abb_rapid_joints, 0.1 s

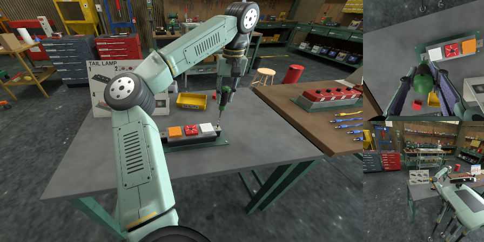R joints -19 111 69 82 70 111 120, 690 -227 219, 0 -2 -100, 19 98 -2, 31. Torso joints 616. Base. Head -7 40. Camera 241 -10 495, 76 -9 -64, -11 -99 0
MoveAbsJ [-19.0,111.2,69.2,81.7,69.9,111.4,120.4], vmax, fine, tool0;
g_MoveTo 30.8;
Set_torso [616.3];
Set_base [0.0,0.0,0.0];
Set_head [-6.6,40.1];

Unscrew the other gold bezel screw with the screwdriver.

MoveAbsJ [-18.6,110.0,68.3,81.7,70.9,112.4,138.1], vmax, fine, tool0;
g_MoveTo 26.8;
